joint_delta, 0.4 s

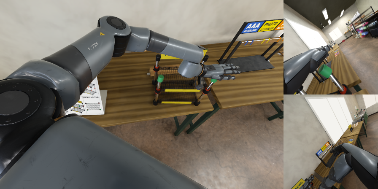R joints -14 37 47 131 80 -66 58, 471 -436 521, 53 76 -37, 82 -57 1, 96, tips 17 -13 122, 29 106 123, 6 107 125, -18 107 121. L joints 78 30 -92 68 -162 2 -103, 657 -118 250, 28 -41 -87, -58 65 -50, 28, tips 57 -103 74, 33 -143 97, 6 -153 102, -22 -143 99. Torso joints 890. Base. Camera 111 32 780, 47 25 -85, 47 -88 0

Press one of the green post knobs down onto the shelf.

R500500500499500500500500t500500500i500499501m500500500r500499501 L523473468478493495496501t500500500i500500500m500500499r500499498 B500500500
